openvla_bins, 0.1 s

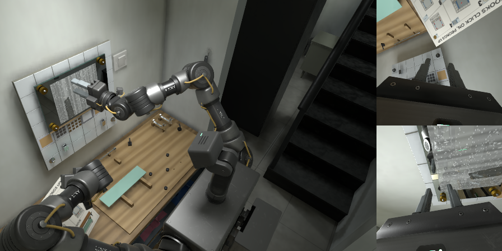R -414 -144 1027, -90 -39 18, -13 65 75, 37. L -440 200 1038, -63 10 77, -78 -4 -63, 43. Base. Camera 1315, 12 -70 -70

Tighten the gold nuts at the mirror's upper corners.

139 117 141 139 138 129 86 126 110 124 142 121 128 86 128 128 128
